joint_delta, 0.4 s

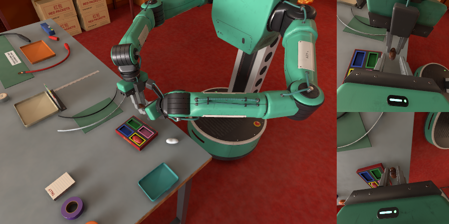R joints 87 -3 -83 43 -87 86 -53, 736 88 54, -4 21 -98, -99 -15 1, 20. L joints 78 40 -79 77 120 -56 -56, 728 127 64, 14 -77 -62, -98 -18 1, 41. Torso joints 501. Camera 987 644 652, -39 -56 -73, -82 58 -1

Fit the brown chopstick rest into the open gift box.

R519456478436464472457480 L575557442541454446621500 T498
